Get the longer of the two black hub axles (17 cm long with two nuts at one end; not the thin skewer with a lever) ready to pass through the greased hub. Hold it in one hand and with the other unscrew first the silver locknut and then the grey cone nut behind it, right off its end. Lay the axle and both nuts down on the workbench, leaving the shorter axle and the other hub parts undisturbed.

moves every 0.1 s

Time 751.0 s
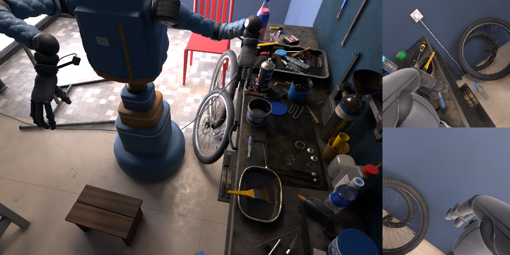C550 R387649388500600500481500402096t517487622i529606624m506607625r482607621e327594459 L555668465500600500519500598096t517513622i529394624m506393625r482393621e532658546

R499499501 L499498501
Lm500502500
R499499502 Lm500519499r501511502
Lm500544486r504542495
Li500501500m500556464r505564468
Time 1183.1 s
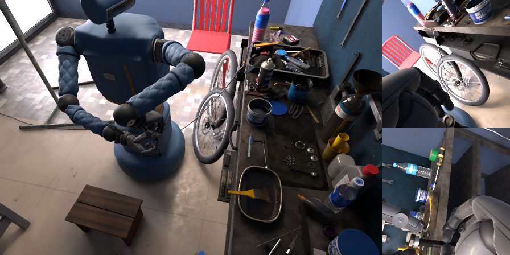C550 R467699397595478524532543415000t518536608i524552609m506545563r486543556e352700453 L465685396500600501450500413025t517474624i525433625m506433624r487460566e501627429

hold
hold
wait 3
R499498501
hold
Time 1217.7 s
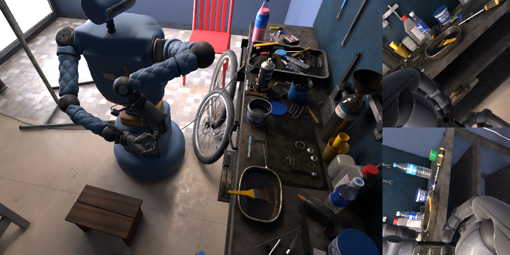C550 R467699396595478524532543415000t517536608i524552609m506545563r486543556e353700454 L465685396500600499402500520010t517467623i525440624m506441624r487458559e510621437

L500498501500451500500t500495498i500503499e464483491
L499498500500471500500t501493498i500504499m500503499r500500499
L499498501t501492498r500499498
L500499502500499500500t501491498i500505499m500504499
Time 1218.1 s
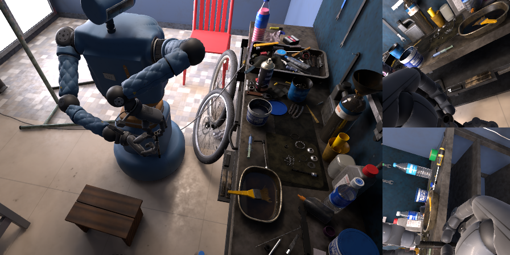C550 R467699396595478524532543415000t517536608i524552609m506545563r486543556e353700454 L465685396500600500401500484009t517466623i525440625m506441624r487458558e501616434

Lt501491497i500506498m500504498r500499498
Lt501494498i500504499m500503499r500500499
L499498501t500498500i500501500m500501500r500500501
Lt500501500i500499500m500499500
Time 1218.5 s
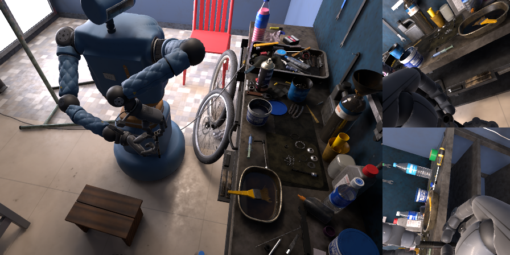C550 R467699396595478524532543415000t517536608i524552609m506545563r486543556e353700454 L465685396500600500401500484010t517467623i525440625m506441625r487458557e501616434

Lt500501500i500498500m500498500
L499499501500505500500t500502500i500498500m500497500
L499499502500525500500t500503500i500497500m500497500e508497506
L499498502500545500500t500505500i501495500m500494500r500501501
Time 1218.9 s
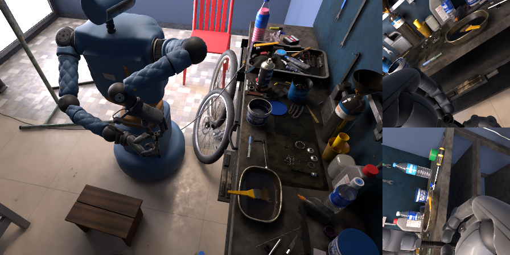C550 R467699396595478524532543415000t517536608i524552609m506545563r486543556e353700454 L465685396500600500400500510016t517470623i525437625m506438625r487457558e502616436

L500497502500553500500r500501504
L499498502500554500500r500501505e537507519
L499499502500554500500r500501505e542521519
L499499503500554500500i500499500r500501505
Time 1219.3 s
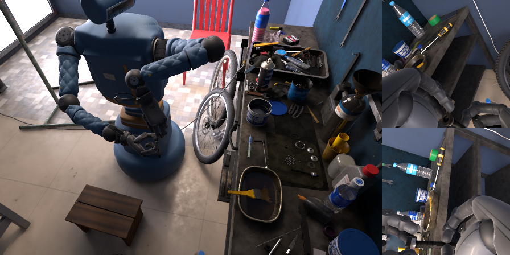C550 R467699396595478524532543415000t517536608i524552609m506545563r486543556e353700454 L465684396500600500432500574023t517473623i525434625m506433625r487459563e519620444

L500499502500553500500e548541525
L500498502500551500500
L500499502500548500500
L500498502500545500500
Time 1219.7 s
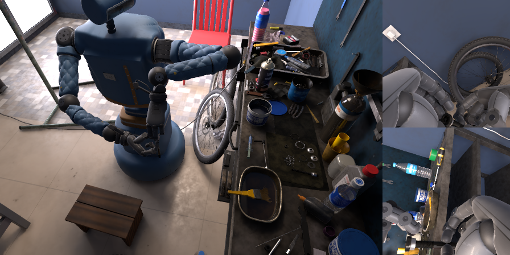C550 R467699396595478524532543415000t517536608i524552609m506545563r486543556e352700454 L465685397500600500504500600024t517473623i525433625m506433625r487460566e537636456

L500498502500542500500
L500498501500540500500
L500499501500539500500e504506506
L501499501500539500500
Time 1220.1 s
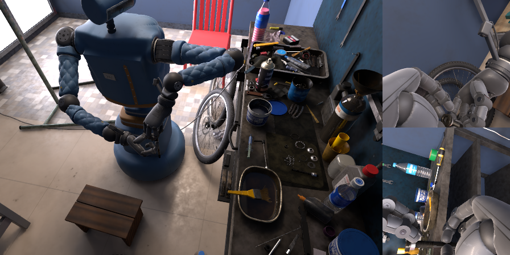C550 R467699396595478524532543415000t517536608i524552609m506545563r486543556e352700454 L465684397500600500567499574024t517473623i525433625m506433625r487460566e542643462

L501498501499539500500
L500499501500539500500e494507485
L500499501500541500500
L500499502500544500500
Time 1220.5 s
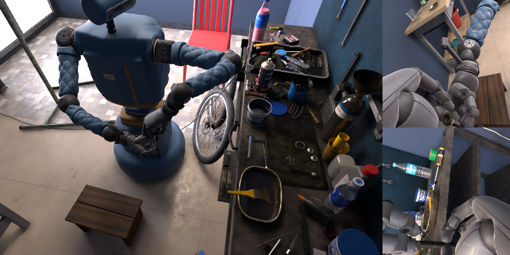C550 R467699396595478524532543415000t517536608i524552609m506545563r486543556e352700453 L466685397500600500598500522024t517473623i525433625m506433625r487460566e540645458

L500497502499548500500
L499498501500552499500
L499499500500554499500
L499499500500554500500
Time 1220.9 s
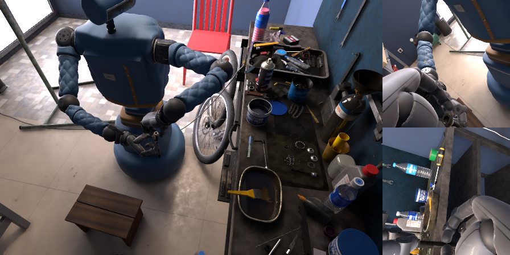C550 R467699396595478524532543415000t517536608i524552609m506545563r486543556e352700453 L466684397500600500589500455024t517473623i525433625m506433625r487460566e529643443

L500499501500554500500e461495466
L499499501500554499500
L499498501499552499500
L499499501499547499500e468486483
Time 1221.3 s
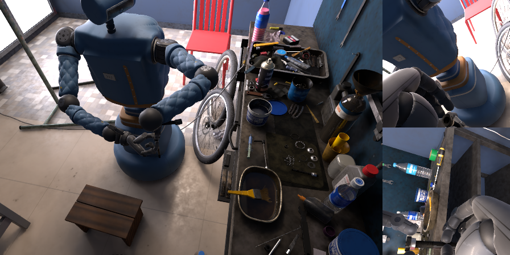C550 R467699396595478524532543415000t517536608i524552609m506545563r486543556e352700454 L466684396499600500529500404024t517473623i525433625m506433625r487460566e514642431

L499499501499543499500e470468491
L499497501499546499500e468460497
L500498501500549499500e471467498
L500498500500533499500
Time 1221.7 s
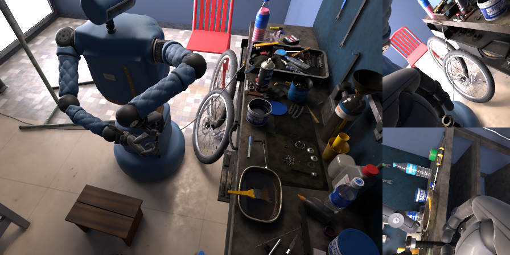C550 R467699396595478524532543415000t517536608i524552609m506545563r486543556e352701454 L466684396501600500454501411024t517473623i525433625m506433625r487460566e502628429

L500497501500512500500e493493500
L500499502500502500500
hold
hold
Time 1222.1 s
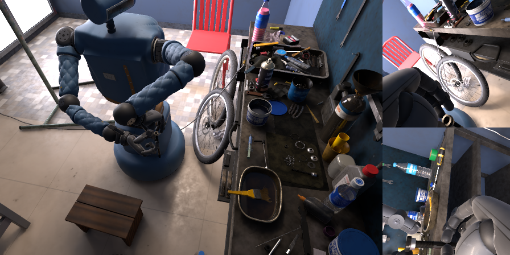C550 R467699396595478524532543415000t517536608i524552609m506545563r486543556e353700454 L466684396500600500450501414024t517473623i525433625m506433625r487460566e501625430

hold
Lt500496500i499506500m500505500
L499498502499499501500
Lm500505500
L499498501500496500500t500497501i500504500m500504500
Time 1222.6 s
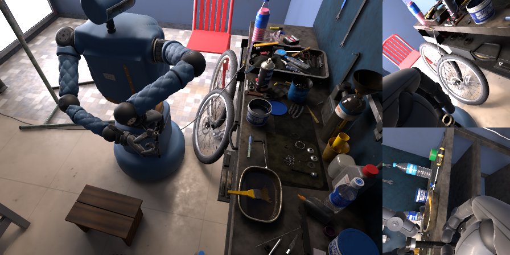C550 R467699396595478524532543415000t517536608i524552609m506545563r486543556e353700454 L466684396500600500451499413015t517470623i525438625m506438625r487460566e501625430

L499498502500477500500t500497501
L500499502500457500500t500496500e510506502
L501499502500448500500t500493497i500504498m500503498r500500499
L500498502500446500500t501488495i499507497m500506497r500500497
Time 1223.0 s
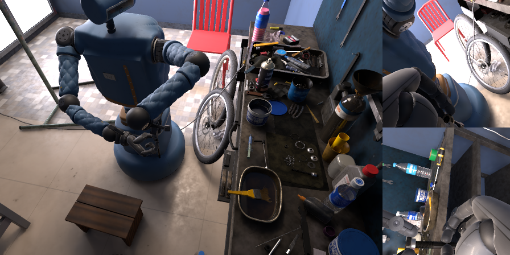C550 R467699396595478524532543415000t517536608i524552609m506545563r486543556e353700454 L466684396500600500503500400011t517468624i525440625m506440625r487460566e507627431

L499498502500446500500t501490497i500506498m500505498e534517514
L499498503500446500500m500505498r500500497e539522518
L500498503500446501500t502488497i499507498m500506498r500500497
L500498502500446501500
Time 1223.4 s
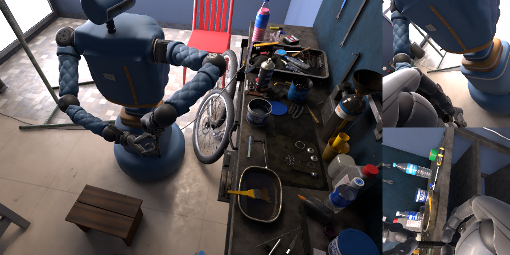C550 R467699396595478524532543415000t517536608i524552609m506545563r486543556e352700454 L466685397500600500576500435009t517467623i525442624m506441624r487459563e524635441

L499498502500446500500t502490497i500506498m500505498r500500497
L499498502500447500500t501492498i500505499m500504499r500500497
L499498502499451500500t501493498i500504499m500503499e524505531
L498498502499456500500t501494498r500499497
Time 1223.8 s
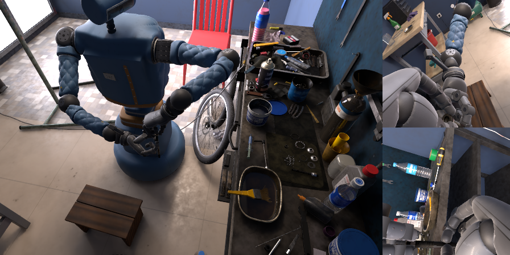C550 R467699396595478524532543415000t517536608i524552609m506545563r486543556e352700454 L466684397500600500600500500009t517467623i525441625m506441624r487459559e537638456

L498498502500459500500t500496499i500503499m500502499
L499499502500462501500t500497499r500498499
L499499502500464501500i500502499r500499501e506509508
L498498502500463500500r500500502
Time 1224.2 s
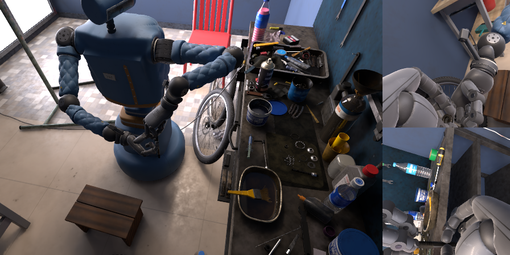C550 R467699396595478524532543415000t517536608i524552609m506545563r486543556e353700454 L465684397500600499578501563010t517468623i525441625m506441624r487458558e542642463

Rt506516493i499481482 L498498501500462500500t501496499e499504496
L499498501500462500500t501494498i500503499
L499499501501460500500t501493498m500503499r500500499
L498498501500458500500i500504499
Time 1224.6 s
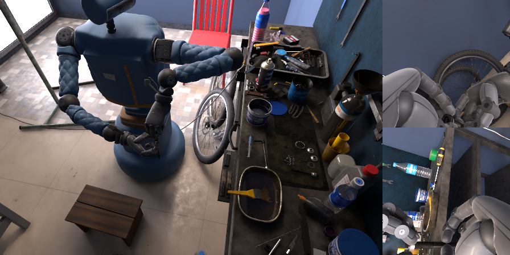C550 R467699396595478524532543415000t517536608i524552609m506545563r486543556e353700454 L465684397500600500537500593010t517467623i525441624m506441624r487458559e541640460

L498498501500456500500t501492498m500504498r500499498
L499498500500452501500i500505499
L499499500500449500500e462472466
L499499500500447500500t501493498
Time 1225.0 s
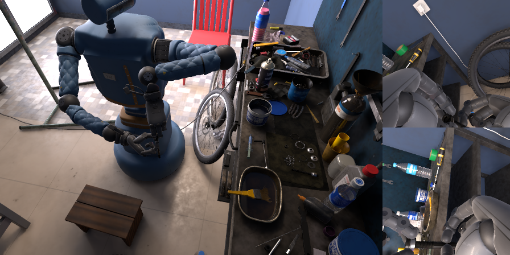C550 R467699396595478524532543415000t517536608i524552609m506545563r486543556e352700454 L465684397500600500459500591009t517467623i525441625m506441624r486457557e529630448

L499498501500446500500e454477469
L499499501501446500500t501494498m500503499r500500499e456480474
L499498501500446500500i500504498e457481480
L500498501500446500500e459480486
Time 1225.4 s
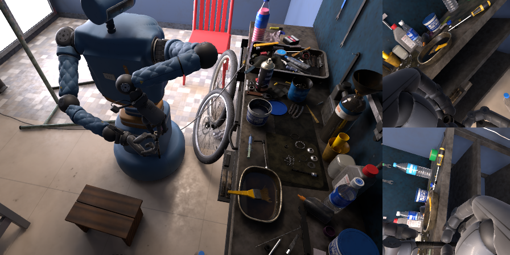C550 R467699396595478524532543415000t517536608i524552609m506545563r486543556e353700454 L465684396500600500405500532009t517467623i525441625m506441624r486457556e510621437

L500498501500449500500i500504499e466487489
L499498501500469500500t501492498i500505499m500504499
L499499501500490500500t501490497i500506498m500504498
hold
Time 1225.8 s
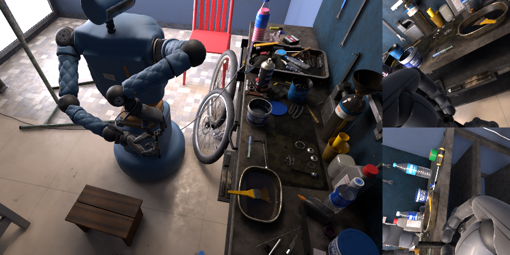C550 R467699396595478524532543415000t517536608i524552609m506545563r486543556e353700454 L465684396500600500401500484009t517467623i525441625m506442624r486457556e502617434

Lt501491498
Lt501494499i500504499m500503499
L499499501500500500500t500498500i500501500m500501500
Lt500500499i500499500m500499500
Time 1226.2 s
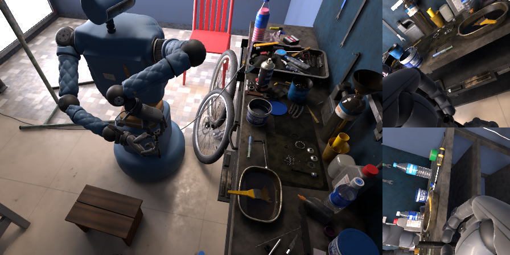C550 R467699396595478524532543415000t517536608i524552609m506545563r486543556e353700454 L465684396500600500401500484009t517467623i525441624m506442624r486457556e501617434

Lt500501500i500499500m500499500
L500498502500504500500t500502500i500498500m500498500
L500498502500523500500t500502500i500498500m500497500
L499498502500543500500t500505500i501493500m500493500r500501502
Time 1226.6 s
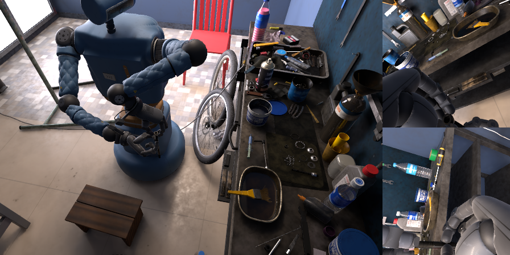C550 R467699396595478524532543415000t517536608i524552609m506545563r486543556e353700454 L465684396500600500400500499014t517470623i525439625m506439624r486457556e504617435

L498498502500552500500t500505500r500501505e527501515
L499498502500554500500r500503506
L499499502500554500500t500501500r500502506
L499499502500554500500r500501505
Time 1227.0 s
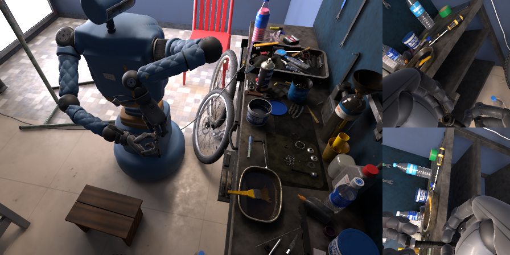C550 R467699396595478524532543415000t517536608i524552609m506545563r486543556e353700454 L465684397500600501431499572025t517474623i525433625m506433624r487460562e519621444

L499498502499553500500r500500504
L500498503499552500500
L500498502500548500500r500500502
L500498502500545500500
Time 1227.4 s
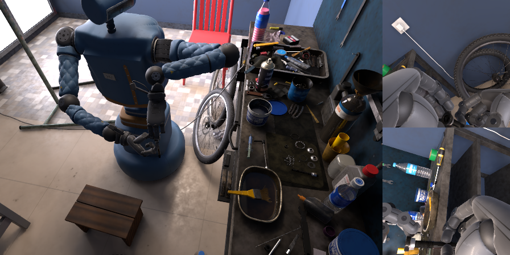C550 R467699396595478524532543415000t517536608i524552609m506545563r486543556e353700454 L465684397500600500502500600024t517474623i525433625m506433624r487460566e537635456

L500499502500543500500
L501499501500540500500
L500498501500539500500
L500499501500539500500
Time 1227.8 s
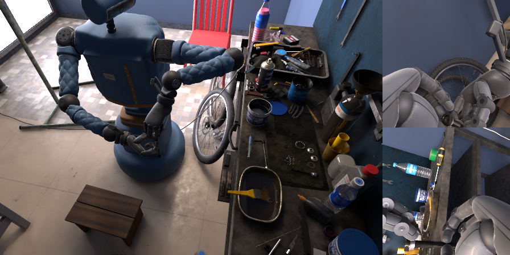C550 R467699396595478524532543415000t517536608i524552609m506545563r486543556e353700454 L465684397500600500560500580024t517474623i525433625m506433624r487460567e542643463

L500498501500539500500
L500498501500539500500e494504486
L500499502499541499500
L500500502499544499500
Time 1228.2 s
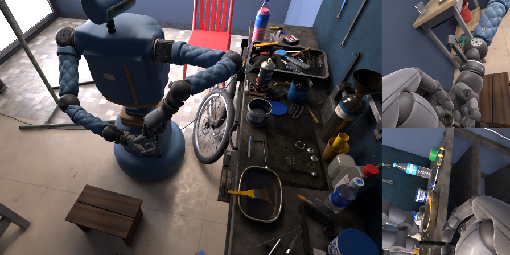C550 R467699396595478524532543415000t517536608i524552609m506545563r486543556e353700454 L466684397500600500595500531024t517474623i525433625m506433624r487460567e540645458

L500498501500547500500
L500498501500551500500
L499498501500554500500
L499499501500554500500e462494461
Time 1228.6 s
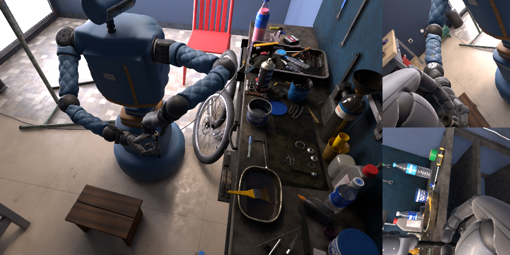C550 R467699396595478524532543415000t517536608i524552609m506545563r486543556e352700454 L466684397500600500590500457024t517474623i525433625m506433624r487460567e530643444

L499499500499554499500
L500498501499554499500
L499498501500552499500e463496475
L499499501500547499500e467487482
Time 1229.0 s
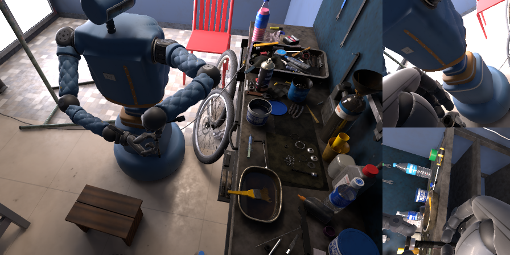C550 R467699396595478524532543415000t517536608i524552609m506545563r486543556e353700454 L466684397499600500531501405024t517474623i525433625m506433624r487460567e515641432

L499498501499544499500e470473489
L499498501499546499500e468463495
L499498501499549499500e472464500
L500498501499535500500
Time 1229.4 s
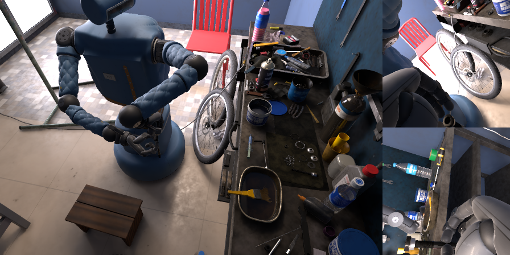C550 R467699396595478524532543415000t517536608i524552609m506545563r486543556e352700454 L465684396500600500461500408024t517474623i525433625m506433624r487460567e503627429

L500498501500514500500e492494499
hold
hold
L498499501i500502500m500501500
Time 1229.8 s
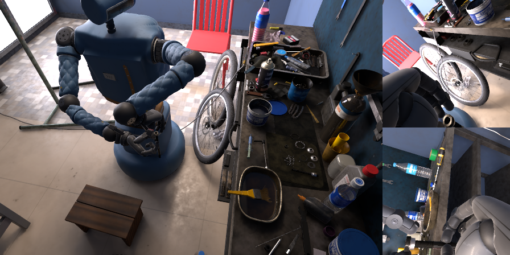C550 R467699396595478524532543415000t517536608i524552609m506545563r486543556e353700454 L466684396500600500450500413024t517474623i525433625m506433624r487460567e501625430

Lt500496500i500505500m500505500
hold
L499498501499496500500i499505500m500505500
L500498502499477500500t500497500i500504500m500504500
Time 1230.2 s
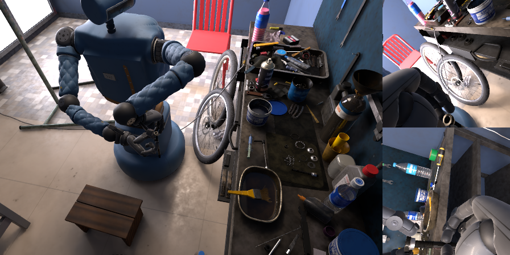C550 R467699396595478524532543415000t517536608i524552609m506545563r486543556e353700454 L465684396500600500452500412016t517470623i525437625m506438624r487460567e501626430

L500499502500456500500t500497500e510506502
L501499502500447500500t500497500
L500498502500446500500t500501500
L500498502500446501500t501493498i500505498m500504498r500500499e534516514
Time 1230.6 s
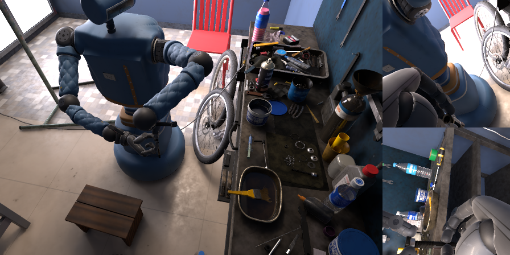C550 R467699396595478524532543415000t517536608i524552609m506545563r486543556e353700454 L466684396501600499514499401012t517468623i525440625m506440625r487460567e510628433

L499498503500446501500t502485495i499509497m500508496r500500497e540523518
L500499503500446500500t502483495i499509497
L500498503500446500500t501485495r500500497
L499498503500446500500t501486496m500506498r500500497
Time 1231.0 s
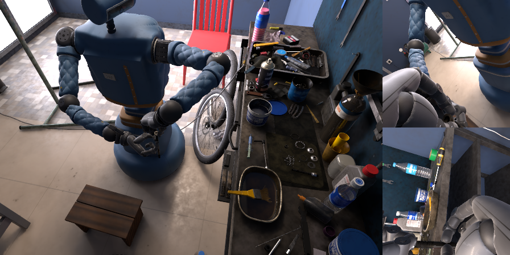C550 R467699396595478524532543415000t517536608i524552609m506545563r486543556e352700454 L466684397501600500588499452008t517466623i525442624m506442623r487460564e528636444

L499499502499447500500t501488496r500500497e530506534
L498499502499452500500t501489497i499507498m500505498r500500497
L498498502499456501500t501490497i500506498r500500497
L499499502500459501500t501492497i500505498m500504498
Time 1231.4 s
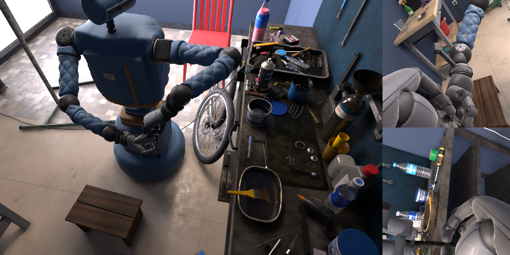C550 R467699396595478524532543415000t517536608i524552609m506545563r486543556e352700454 L466684397500600500597500525008t517466623i525442624m506442624r487460560e539639458

L499499502500462500500t501493498r500499497
L498499502500464500500t501494498i500504499m500503499
L498499502500464500500t501492498m500504499e503508502
L499498501500463500500t501490497i500505498r500499499
